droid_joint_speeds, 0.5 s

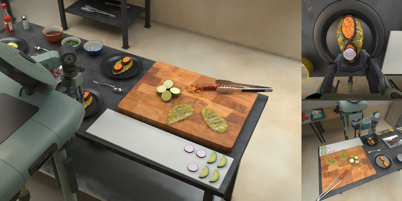R joints -95 105 60 130 58 101 -42, 505 129 68, 0 0 -100, -1 -100 0, 47. Torso joints 533. Base. Camera -512 -810 1228, 67 36 -66, 48 -88 1

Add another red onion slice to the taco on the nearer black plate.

[0.47, 0.27, -0.11, 0.04, -0.27, -0.16, -0.24, 0.61, 0.000, 0.000, 0.000, 0.000]
